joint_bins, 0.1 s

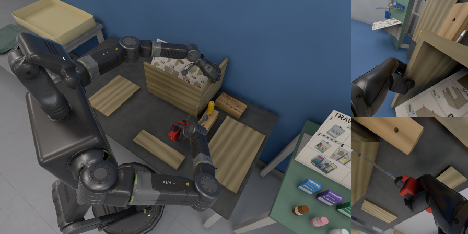R joints 67 30 -96 88 103 -47 113, 402 36 117, -31 92 -26, 15 -22 -96, 3, tips 16 35 121, 21 58 122, 4 47 122, -12 51 119, -27 72 108. L joints 86 20 -96 46 102 -38 -63, 719 144 225, 47 22 -86, -31 95 8, 9, tips 16 -35 124, 22 -60 126, 4 -58 125, -12 -56 122, -28 -56 109. Torso joints 329. Base. Camera 122 -471 1050, 28 49 -83, 87 -50 0

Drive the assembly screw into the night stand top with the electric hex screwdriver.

127 126 129 124 129 127 124 0 128 128 128 128 129 129 128 128 128 128 128 128 128 128 128 128 128 128 128 128 128 128 0 128 128 128 128 128 128 128 128 128 128 128 128 129 129 128 128 128 128 128
